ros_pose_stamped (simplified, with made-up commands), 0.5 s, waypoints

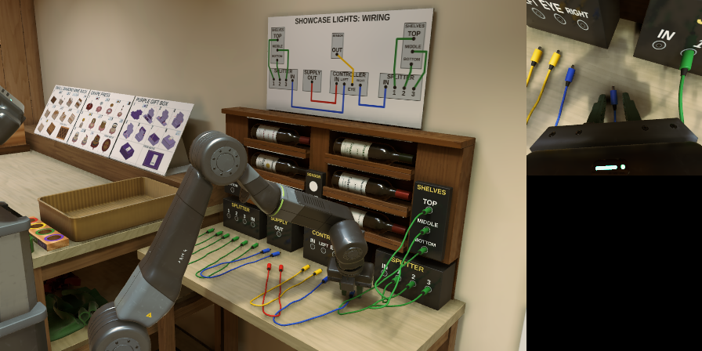R 629 -209 796, 48 21 -85, 39 -92 0, 30. Base. Camera -347 -797 1414, 70 66 -26, 69 -72 1
pose: {position: {x: 0.6286, y: -0.2088, z: 0.7965}, orientation: {x: -0.942, y: -0.192, z: -0.268, w: 0.056}}
gripper: {position: 0.0297}
base: {forward: 0.0000, left: 0.0000, turn_left: 0.000}

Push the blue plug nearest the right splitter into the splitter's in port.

pose: {position: {x: 0.6231, y: -0.2107, z: 0.7964}, orientation: {x: -0.942, y: -0.192, z: -0.268, w: 0.056}}
gripper: {position: 0.0000}
base: {forward: 0.0002, left: 0.0000, turn_left: 0.001}
